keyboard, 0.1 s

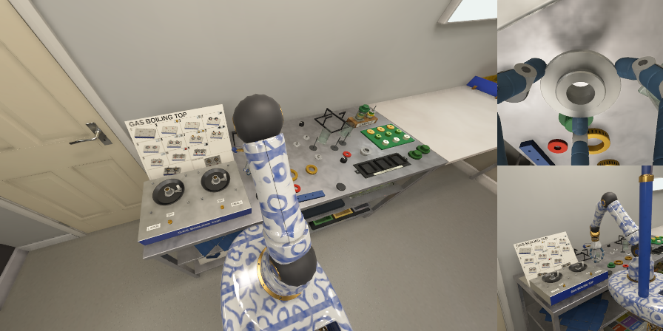R 25 648 524, 0 100 0, 58 0 82, 71, tips 0 -43 146, 38 22 147, -37 22 146. Base. Camera 1595, 0 77 64, 100 0 0

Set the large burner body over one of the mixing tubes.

> a14 r17 s5 x15
